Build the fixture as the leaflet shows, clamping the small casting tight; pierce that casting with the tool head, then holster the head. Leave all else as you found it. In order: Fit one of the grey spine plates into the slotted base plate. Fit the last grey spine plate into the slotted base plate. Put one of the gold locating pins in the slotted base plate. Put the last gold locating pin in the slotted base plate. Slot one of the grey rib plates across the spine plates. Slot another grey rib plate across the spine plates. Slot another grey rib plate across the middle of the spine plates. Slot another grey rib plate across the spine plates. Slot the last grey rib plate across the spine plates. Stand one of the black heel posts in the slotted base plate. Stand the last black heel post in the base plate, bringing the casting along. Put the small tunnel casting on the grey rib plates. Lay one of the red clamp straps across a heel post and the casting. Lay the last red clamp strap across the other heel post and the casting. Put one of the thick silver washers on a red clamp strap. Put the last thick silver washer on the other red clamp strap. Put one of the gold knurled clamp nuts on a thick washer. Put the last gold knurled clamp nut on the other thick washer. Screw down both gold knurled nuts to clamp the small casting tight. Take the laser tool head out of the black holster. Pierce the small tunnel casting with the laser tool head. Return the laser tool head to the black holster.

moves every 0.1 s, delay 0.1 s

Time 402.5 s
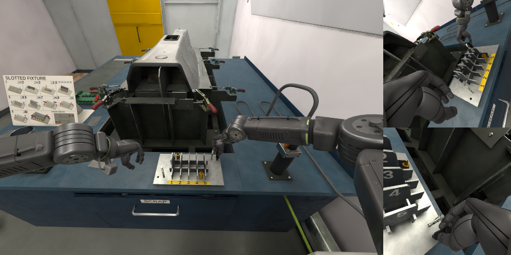C540 R531630361500598480460519590006t512528604i520544604m506550604r492536547l482535543e591553301 L455599324500600500450500414013t512474604i519447606m505448606r492467555l482468550e377548266 E500540

R501504500500500501500
R501505499
R500506499
R500506499
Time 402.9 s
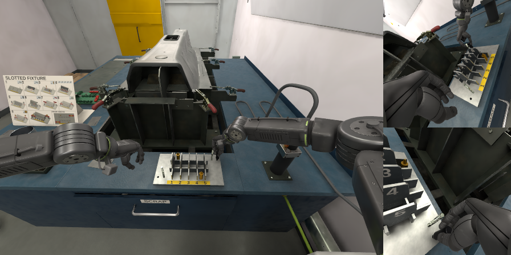C540 R531632361499598479459518590006t512528604i520544604m506550604r492536547l482535543e591554302 L455599324500600500450500414013t512474604i519447606m505448606r492467555l482468550e377548266 E500540

R500506499
hold
hold
R501499499
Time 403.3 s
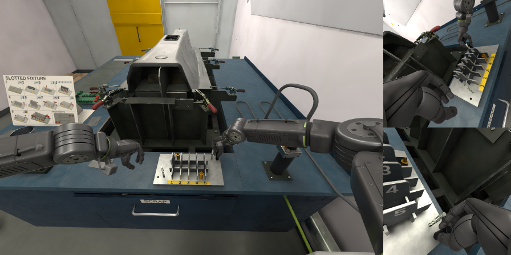C540 R531633362499598480459518590006t512528604i520544604m506550604r492536547l482535543e591555302 L455599324500600500450500414013t512474604i519447606m505448606r492467555l482468550e378548267 E500540

hold
hold
hold
hold
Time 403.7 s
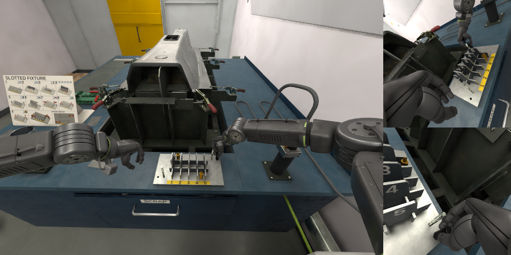C540 R531633361499598479459518590006t512528604i520544604m506550604r492536547l482535543e591555302 L455599324500600500450500414013t512474604i519447606m505448606r492467555l482468550e378548266 E500540

hold
Rt499509497i500499500m499492497
Rt500501500i500499500m500499500
R500500498t500499500i500501500m500501500
Rt500499500i500502500m500502500
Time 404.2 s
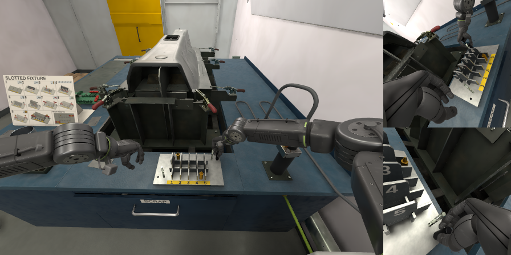C540 R531633361499598479459518590009t512526604i520544605m506551605r492536547l482535543e591555302 L455599324500600500450500414013t512474604i519447606m505448606r492467555l482468550e378548266 E500540

Rt500499500i500503500m500502500
Rt500498500i500503500m500502500
Rt500494500i500510500m500506500r500500501l500499502
Rt500495500i500510501m500505500r500500503l500499503
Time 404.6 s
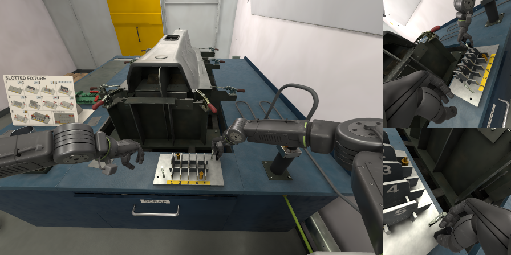C540 R531633361499598479459518590016t512524604i520549604m506554605r492536547l482535544e591555302 L455599324500600500450500414013t512474604i519447606m505448606r492467555l482468550e377548266 E500540

Rt500498500m499503500r500499503
Rr500498505l501498503
Rr500499503l501499503
Ri500501500r500500503l500499503
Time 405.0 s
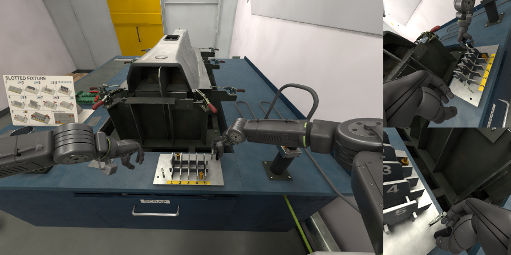C540 R531633361499598479459518590023t512521604i520557605m505557605r492534552l482533548e591555302 L455599324500600500450500414013t512474604i519447606m505448606r492467555l482468550e377548266 E500540

Rr500500502
hold
Rr500500501
Rr500500501l501500501
hold
R501499500499500501500r500499501
R502499500498500502500
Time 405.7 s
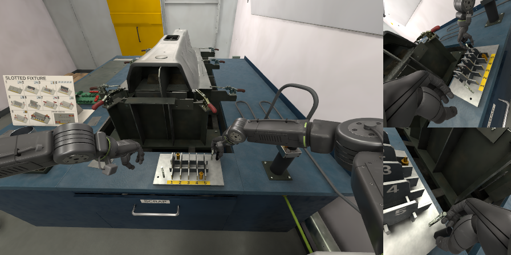C540 R531633361499598479459518589023t512521604i520558605m505557605r492534555l482532550e591555302 L455599324500600500450500414013t512474604i519447606m505448606r492467555l482468550e377548266 E500540

R502499500498501503500
R502500500498501503500
R502500500498500503500
R503500500497500502500
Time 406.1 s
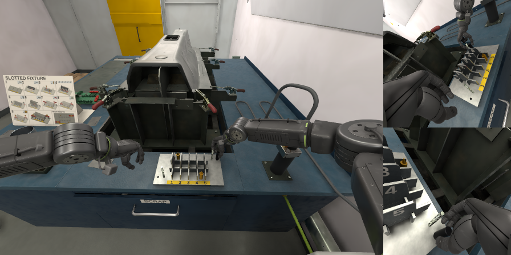C540 R531633362495597477459519589023t512521604i520558605m505557605r492534555l482532550e591556301 L455599324500600500450500414013t512474604i519447606m505448606r492467555l482468550e377548266 E500540

R502499500497500503500
R502499501
R502499500499500502500
hold
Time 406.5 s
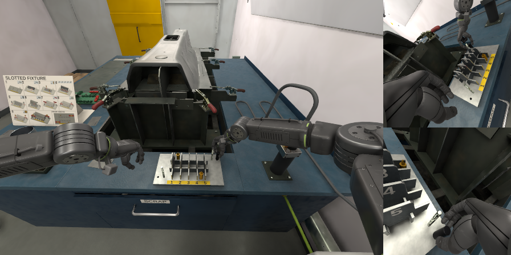C540 R532633362493596474459521589023t512521604i520558605m505557605r492534555l482532550e592557301 L455599324500600500450500414013t512474604i519447606m505448606r492467555l482468550e377548266 E500540

hold
hold
Rt500501500i500497500m500498500
Rt500504500i500495500m500496500
Ri500494500m500496500
